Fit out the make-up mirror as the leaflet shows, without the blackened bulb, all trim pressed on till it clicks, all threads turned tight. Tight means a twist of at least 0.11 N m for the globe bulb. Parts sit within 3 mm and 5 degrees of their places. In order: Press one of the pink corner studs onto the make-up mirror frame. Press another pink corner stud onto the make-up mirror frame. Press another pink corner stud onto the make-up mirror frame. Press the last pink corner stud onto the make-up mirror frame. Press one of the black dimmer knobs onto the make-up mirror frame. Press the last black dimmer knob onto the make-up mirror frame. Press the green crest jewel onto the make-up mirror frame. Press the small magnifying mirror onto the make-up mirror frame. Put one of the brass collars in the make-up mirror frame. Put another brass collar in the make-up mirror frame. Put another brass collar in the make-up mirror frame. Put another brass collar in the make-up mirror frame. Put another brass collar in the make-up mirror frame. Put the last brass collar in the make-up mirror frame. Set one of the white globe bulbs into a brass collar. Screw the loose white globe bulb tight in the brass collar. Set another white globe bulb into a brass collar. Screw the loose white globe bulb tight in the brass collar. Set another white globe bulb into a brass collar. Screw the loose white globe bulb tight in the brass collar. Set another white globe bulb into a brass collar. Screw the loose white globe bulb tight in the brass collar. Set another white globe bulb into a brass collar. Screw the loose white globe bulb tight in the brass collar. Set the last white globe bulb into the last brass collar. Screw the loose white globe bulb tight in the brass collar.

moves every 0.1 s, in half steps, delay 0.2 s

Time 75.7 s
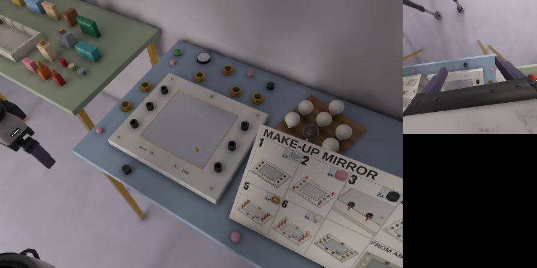C556 R401626325501600500411501545110e344596262

hold
R500494500
R500480500e500482500
R500464500e500464500
R500452500e500454500
R500450500e501454502
R500454500e501456502
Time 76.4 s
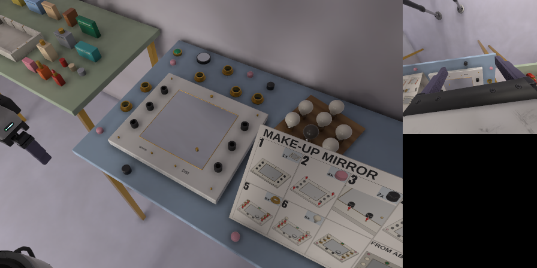C556 R401619324501600500411501545110e344590262

R500460500e500458500
R500470500e499464498
Re499478498
hold
R500500500
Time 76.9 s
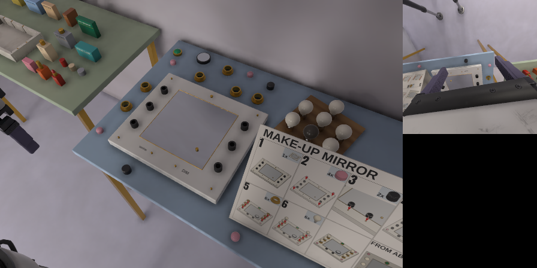C556 R401610325501600500411501545110e344580262

hold
hold
E502502
E513513
E528528
E535535
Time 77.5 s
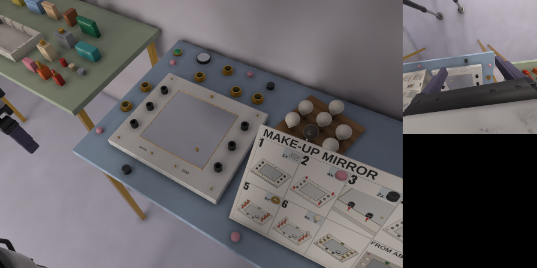C556 R401610325501600500411501545110e344580262

E527527
hold
hold
hold
hold
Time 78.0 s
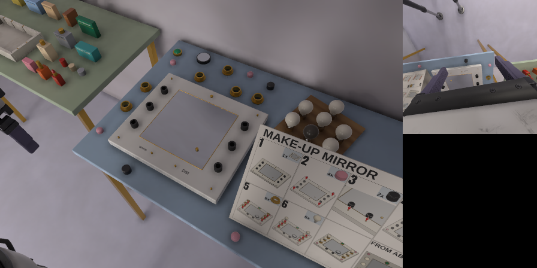C556 R401610325501600500411501545110e344580262

hold
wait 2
Re496518513
Re493530522
hold
hold
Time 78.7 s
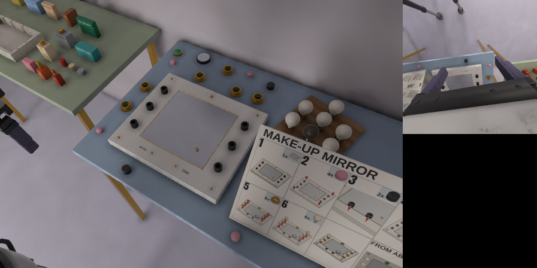C556 R401610325501600500411501545110e343584264

hold
B502501499
B512507494
B526514487
B538521481
B544524478
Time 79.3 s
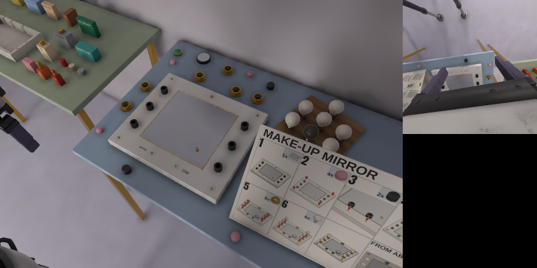C556 R402610327501600500411500546110e344584271

B542524479
B533519483
B519511490
hold
hold
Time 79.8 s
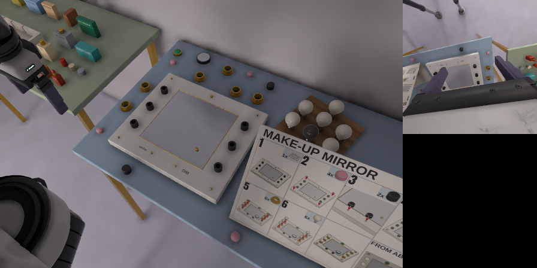C556 R411611351501600499415501552110e348584296

hold
hold
hold
hold
hold
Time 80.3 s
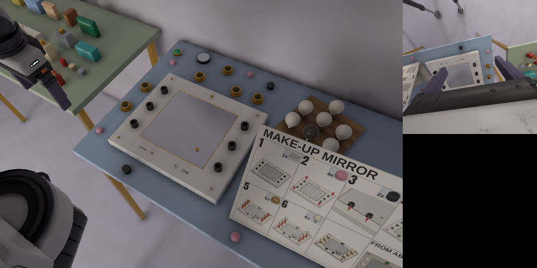C556 R411610351501600500415501552110e348584296

R506508506500500500460
R511520514500498500460
R519534523500490500460
R526546534500482500500
R529562543500478500460
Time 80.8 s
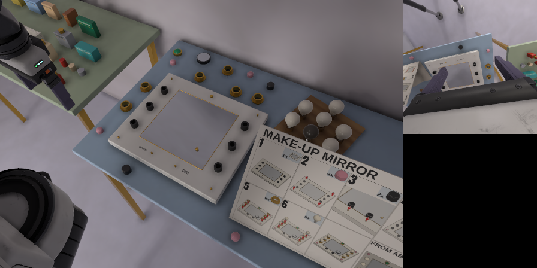C556 R412612352501600499415501552110e348585297

R531574549502476499460e511506540
R524580551502476499473
R519584549502476499500
R510588550502476499500
R502590548502476499500
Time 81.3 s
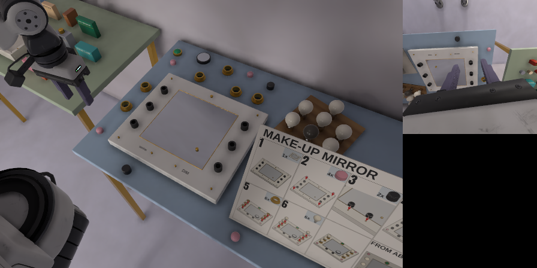C556 R419629363501600499406501534044e351586308

R491590546500476500500
R484590543501474502500
R475590539503474501500
R467590537502476499500
R459588533502476499500
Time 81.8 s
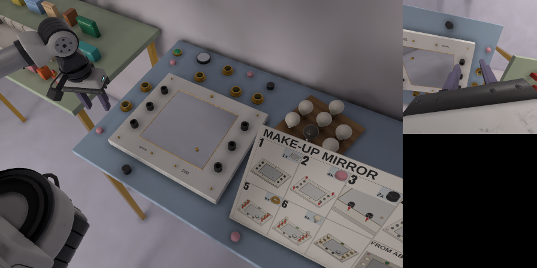C556 R419655376500600499401500510044e352598316

R454584528502476499500
R452578525500476500500
R453570522501476502500
R458554516501480502500
R469540510502482499500
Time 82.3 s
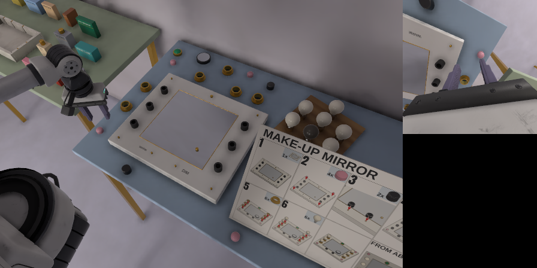C556 R407678384501600499401501488044e350609315

R480526505502488499500
R489514505501494502500
R495506503
R498502501
hold
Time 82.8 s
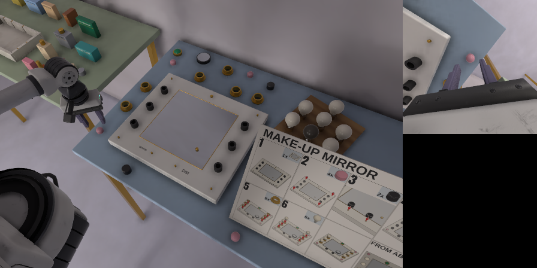C556 R401686386500600500403500477044e350612314

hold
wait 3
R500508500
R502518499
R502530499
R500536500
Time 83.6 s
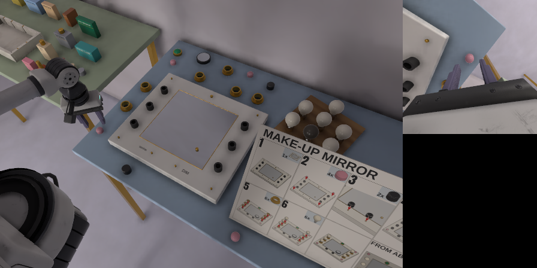C556 R401687386500600500403500477044e350612314

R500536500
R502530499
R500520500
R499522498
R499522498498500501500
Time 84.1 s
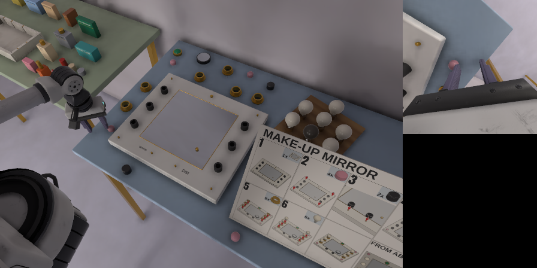C556 R401694386501600501403501477044e350616314

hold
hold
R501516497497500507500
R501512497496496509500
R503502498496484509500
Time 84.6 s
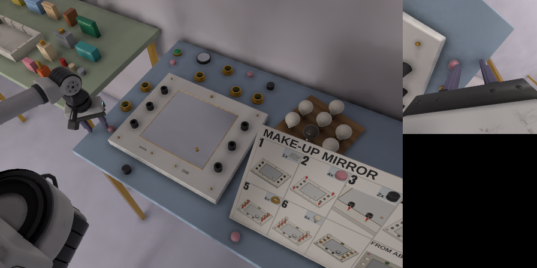C556 R401694386503600501403503477044e350616313

R509492499497472507500
R518482503498464504500
R524474504498462501500e507500515
R528478504500464500500
R530488503500464500500
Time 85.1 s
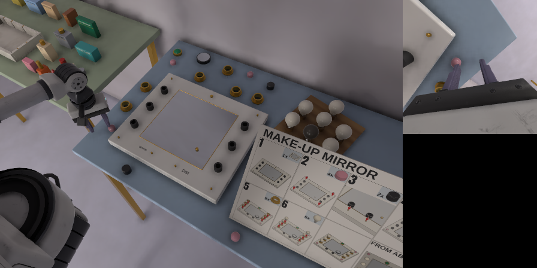C556 R404690387499600499411498454044e352615317

R527496502500468500500
R520502502500472500500
R513502502500482500500
R507502503500490500500
R503500501
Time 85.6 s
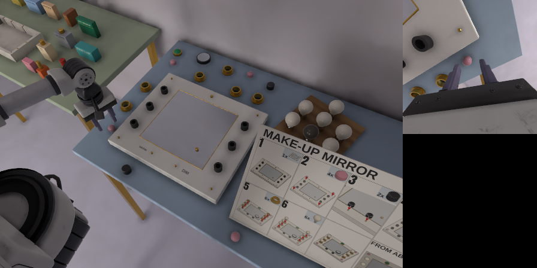C556 R411689387499600498426498432044e354616321

hold
R500500500
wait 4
R501510502
R502522503
R502530503
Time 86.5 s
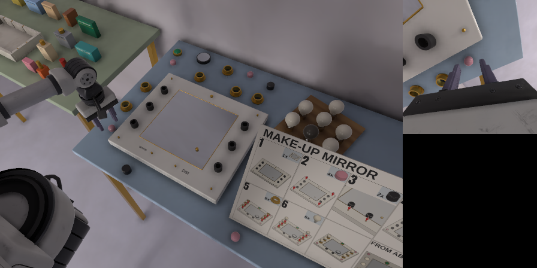C556 R411689387499600498427498431044e354616321

R501530502
R500524500
R500516500
hold
hold
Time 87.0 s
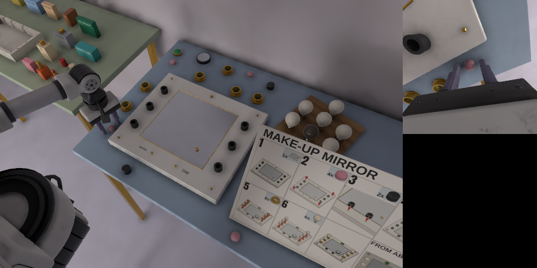C556 R411696388499600498427498431044e355619322

hold
R500500500500500500460
R500500500500500500460
R500500500500500500460
R500500500500500500461
hold
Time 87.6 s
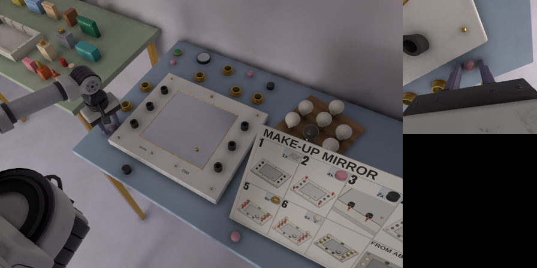C556 R411697388499600498427498431032e355619322

hold
R500496500502500499500
R500490500503500498500
R500480500503508498500
R500470500502524499500
R503460498500536500500
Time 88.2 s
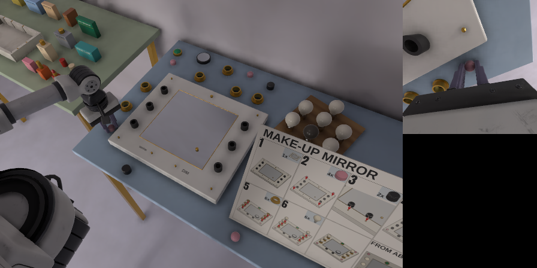C556 R411696388500600499427499431023e354619321

R509454492500538500500
R514456482500538500500
R521462470500538500500e495482492
R527474464498540501500e497490495
R532484464498540501500
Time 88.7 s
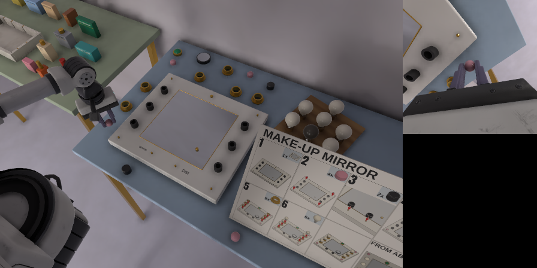C556 R413684385500600501409500458023e353611319

R528490469500536500500
R521496473500532500500
R514496482500524500500
R509498488498514501500
R506500494
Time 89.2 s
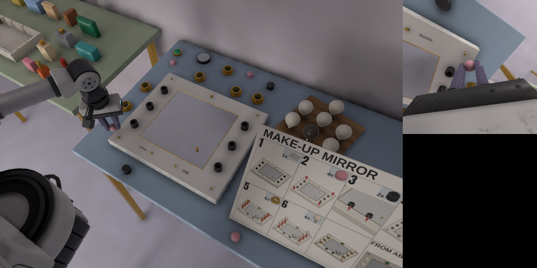C556 R420681377500600500401500490023e352610319

R503500498499502498500
R500500500
hold
hold
hold
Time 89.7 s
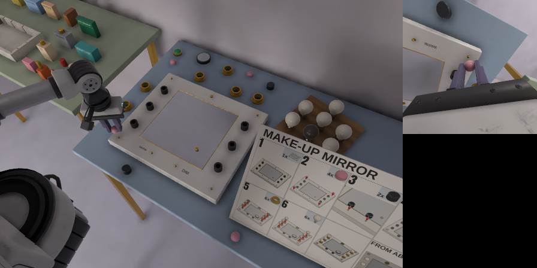C556 R421681376501600500400501494023e352610319

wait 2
R502504496
R503508493
R504514491
R504518491
R503516493
R502514496
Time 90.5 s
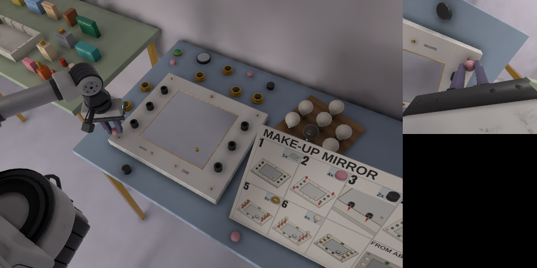C556 R422683374500600500400500494023e352611319

R501512497
R500510500
R500510500
R500510500
R500512500501500502500
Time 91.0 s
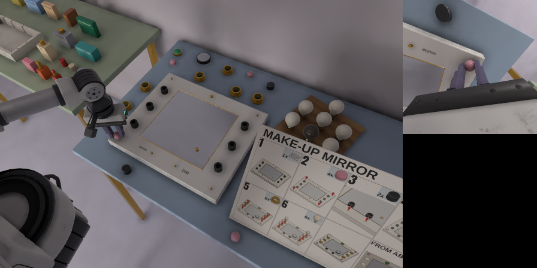C556 R422686374501600500400501494023e352612319

R500512500
R500512500
R500514500
R500518500
R500520500
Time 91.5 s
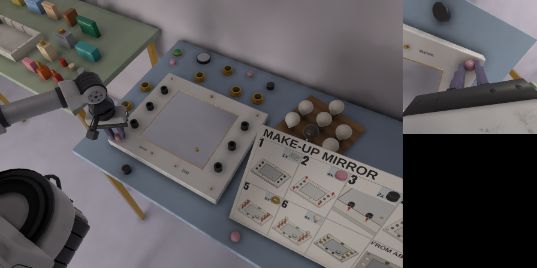C556 R422688374500600500400500494023e353613319

R500520500
hold
R500514500
R500508500
R500502500
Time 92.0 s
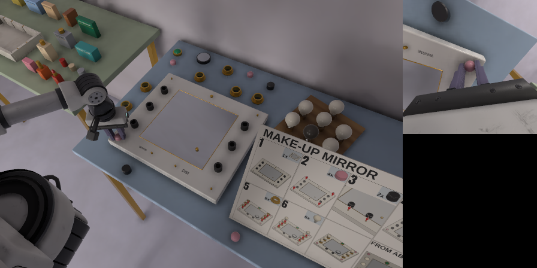C556 R422689374500600501400500494023e353613319

R500498500
hold
hold
R500498500500500500521
hold
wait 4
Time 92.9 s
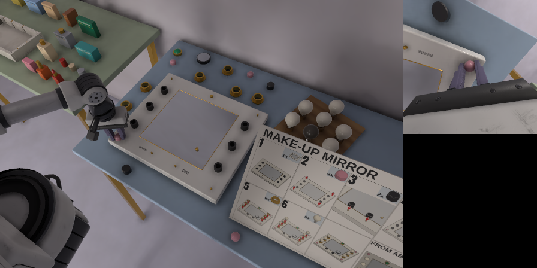C556 R422689374500600500400500494023e352613319

hold
hold
R500494500
R500482500
R505466497500502500500e499492498
R517452489500508500500e500482504
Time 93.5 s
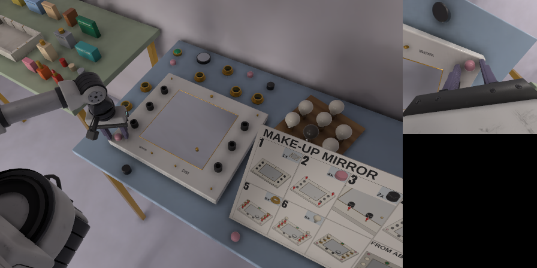C556 R422687374500600500400500494044e352612319

R540454477499514498500e507480515
R567470463500514500500e517488532
R584488453500514500500
R590496449500514500500
R590498444500514500500
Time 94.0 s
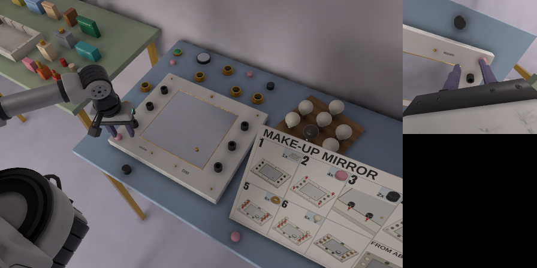C556 R433678368500600501400500503044e354609322

R591500441500514500500
R588502441497514499500
R586502437497514499500e563514567
R585502436499514498500e569518565
R584502434501514497500e578514565
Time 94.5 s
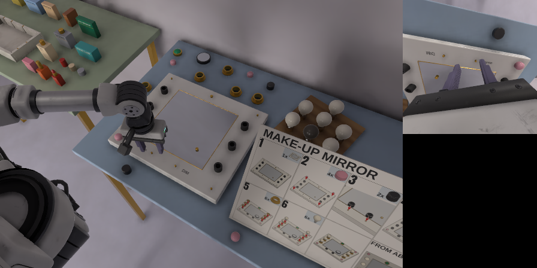C556 R458678351500600500401500517044e369610342

R582504430500514500500e586514567
R581506429500514500500
R578506428500514500500
R577508426499514498500
R576508425499514498500
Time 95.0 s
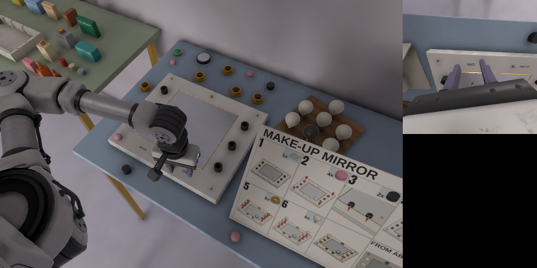C556 R478679335500600501404500528044e388613356

R573510424499514498500e622524533
R572512422499514498500e627528522
R568516420500514500500e627528515
R564518420500514500500
R560518425499514498500
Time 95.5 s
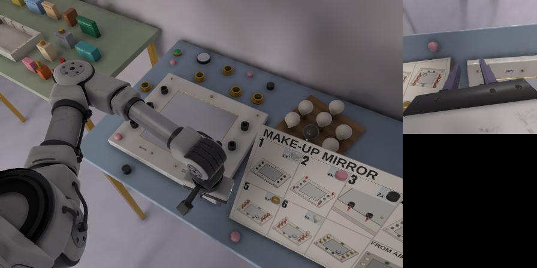C556 R499682313500600500409500542044e428619367

R550518436499514498500
R538514451500512500500
R526510465500508500500
R515504479499504498500
R507502489499502498500
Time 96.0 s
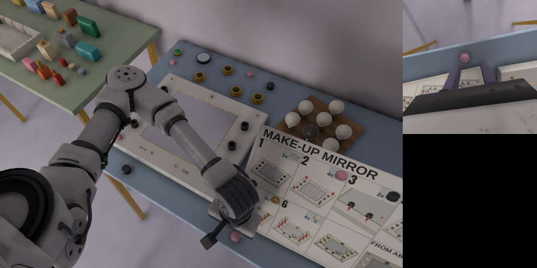C556 R510686298500600501414499551044e449622366

hold
hold
R500500500
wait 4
R501508502
R501518502
R499528503
